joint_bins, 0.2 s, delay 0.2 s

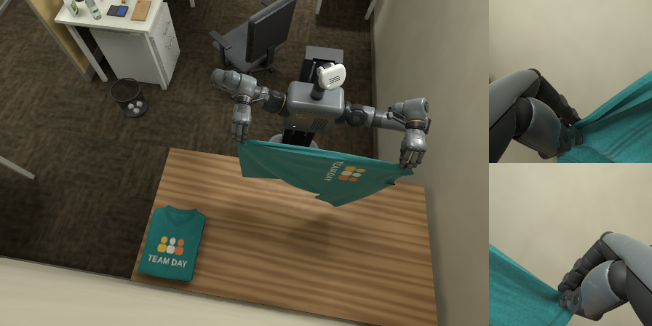R joints 121 118 -67 110 -86 65 -154, 459 -309 554, 65 1 -76, 76 0 65, 0, tips 16 36 124, 24 50 125, 6 51 125, -13 48 120. L joints 35 94 28 125 77 -81 44, 465 314 554, 63 -1 -77, -77 1 -63, 1, tips 17 -35 124, 24 -53 126, 6 -53 125, -13 -49 122. Torso joints 503. Base. Camera 1008 -208 1557, -41 -7 -91, -16 99 0

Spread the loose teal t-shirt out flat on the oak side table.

129 131 129 129 130 129 127 0 128 128 128 128 128 128 128 128 128 128 128 128 128 127 132 130 129 124 128 0 128 128 128 128 128 128 128 128 128 128 128 128 128 119 128 126
